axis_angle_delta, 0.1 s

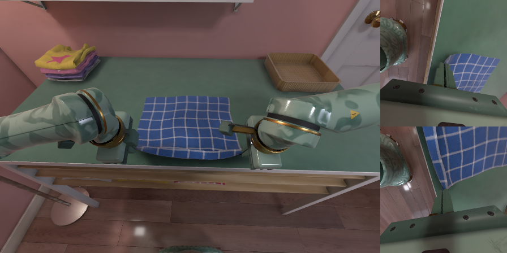R 391 -156 75, 28 0 -96, 96 -1 28, 1. L 405 166 73, 27 0 -96, 96 0 27, 2. Base. Head 0 52. Camera 179 0 459, 62 0 -78, 0 -100 0

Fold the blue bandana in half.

right position: 2.1 0.2 1.0; rotation: 0.00 0.98 0.19 2.6; gripper: 0.0
left position: 1.8 0.4 0.9; rotation: -0.19 0.98 0.00 2.6; gripper: 0.0
